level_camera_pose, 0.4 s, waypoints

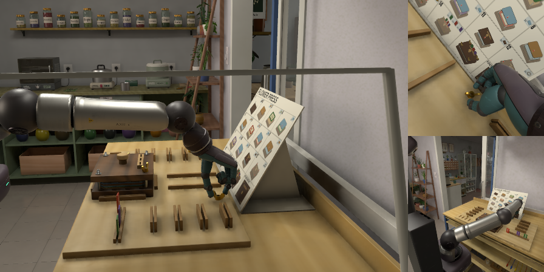R 35 389 1042, 0 100 0, 89 0 46, 15, tips 15 26 124, 15 68 125, 6 44 74, -10 40 66, -21 39 60. Base. Camera 427, 0 23 97, 100 1 0
R509597510500600500589500546015t500500500i500500500m500500500r500500500l500500500 B500500500

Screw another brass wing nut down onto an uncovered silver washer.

R509599511500600500589500546015l500500499 B501501500
